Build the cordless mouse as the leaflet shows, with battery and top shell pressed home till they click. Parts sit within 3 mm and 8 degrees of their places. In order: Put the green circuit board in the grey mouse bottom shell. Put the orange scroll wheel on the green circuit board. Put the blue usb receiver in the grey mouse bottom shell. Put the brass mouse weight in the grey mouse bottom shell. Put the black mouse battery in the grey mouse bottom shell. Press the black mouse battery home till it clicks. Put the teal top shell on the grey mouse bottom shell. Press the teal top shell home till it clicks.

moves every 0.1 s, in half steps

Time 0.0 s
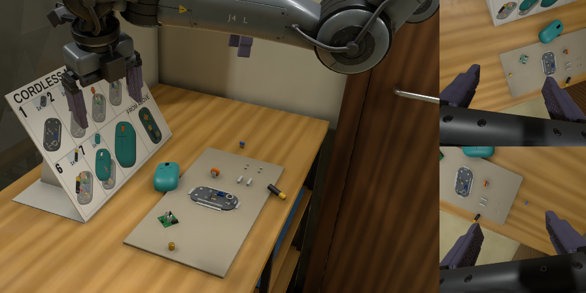C531 R514587516492599489482510598094e603545496 L457584423501597525573482566094e545538401

hold
B503496500
B511487500
B521475500
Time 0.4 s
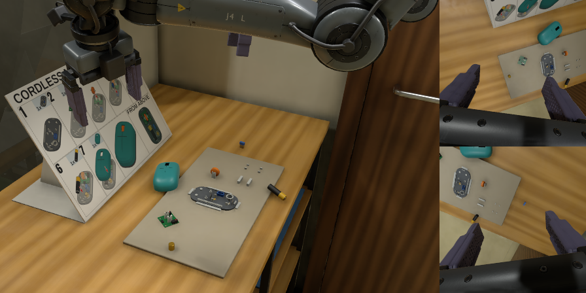C531 R513587520492599489482510598094e602545499 L456584427501597525573482566094e544538404

B529465500
B532460500
B531461500
B526468500
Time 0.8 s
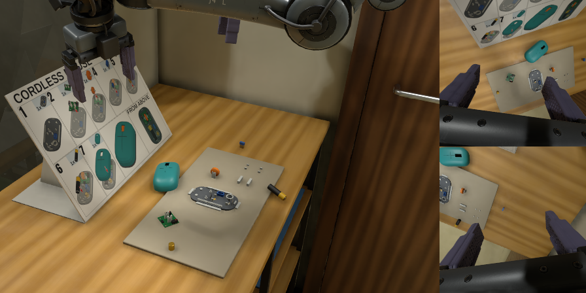C531 R507587543492599489482509598094e596545519 L449584449501597525573482566094e538538424

B518478500
B508491500
hold
hold
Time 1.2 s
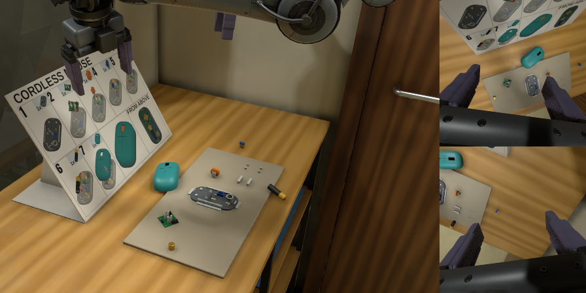C531 R505587547492599489482510598094e593545527 L448584453501597525573482566094e536538432

hold
hold
hold
hold
R500504500 L500504500
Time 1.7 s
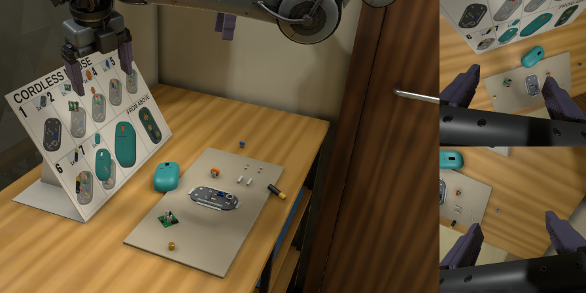C531 R505587547492599489482510598094e593545526 L448584453501597525573482566094e536538431

R500516500e500516500 L500516500e500516500
R500532500e500534500 L500532500e500534500
R501544498e500542500 L502544501e500542500
R500550500e500540497 L500550500e502540501
